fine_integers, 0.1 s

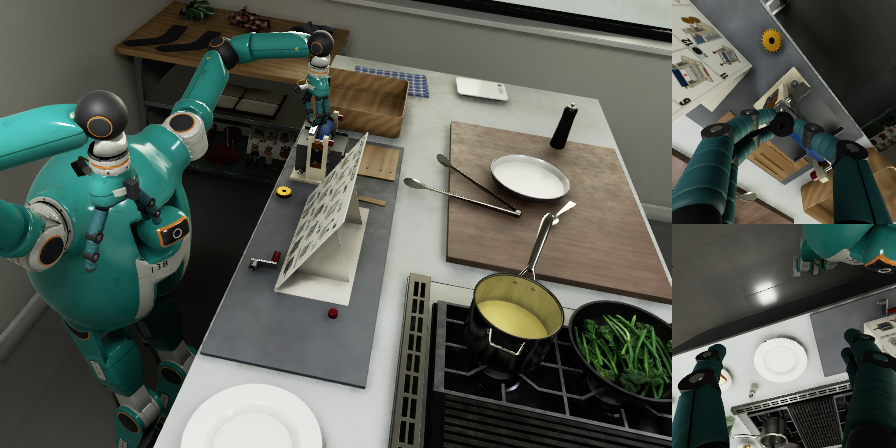R 277 -265 405, 0 0 -100, 0 100 0, 126, tips 0 -75 146, 12 74 147, -12 74 147. L 226 590 233, -1 1 -100, -86 51 1, 17, tips 0 17 145, 12 -16 146, -12 -17 146. Base. Camera 870 -828 1078, -27 73 -62, 90 42 10
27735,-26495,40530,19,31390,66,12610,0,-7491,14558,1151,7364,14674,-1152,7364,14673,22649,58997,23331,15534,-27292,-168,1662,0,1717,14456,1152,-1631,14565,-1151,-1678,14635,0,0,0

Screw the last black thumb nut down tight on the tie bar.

27760,-26499,40510,20,31392,63,12610,0,-7487,14560,1152,7360,14675,-1151,7360,14675,22648,58997,23231,15889,-27086,-168,148,0,-58,13687,1152,-333,14067,-1151,-34,13987,-5,6,2
